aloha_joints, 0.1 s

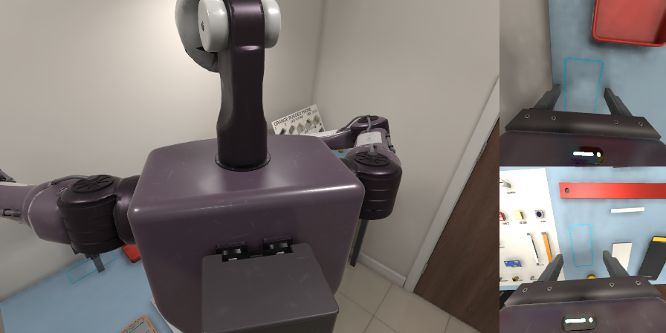R joints 86 36 -107 92 -70 -4 -73, 483 -168 91, 0 0 -100, 62 -78 0, 77. L joints 82 67 -122 76 -51 6 -131, 434 491 12, 0 0 -100, -80 -59 0, 84. Torso joints 848. Base. Camera -281 41 774, 85 -13 -51, -15 -99 -1
[1.439, 1.167, -2.121, 1.329, -0.898, 0.098, -2.293, 0.77, 1.494, 0.630, -1.872, 1.607, -1.227, -0.076, -1.269, 0.70, 0.848, 0.000, 0.000, 0.000]

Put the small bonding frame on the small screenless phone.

[1.434, 1.165, -2.122, 1.326, -0.894, 0.100, -2.293, 0.65, 1.495, 0.627, -1.872, 1.604, -1.228, -0.075, -1.269, 0.70, 0.848, 0.000, 0.000, 0.000]
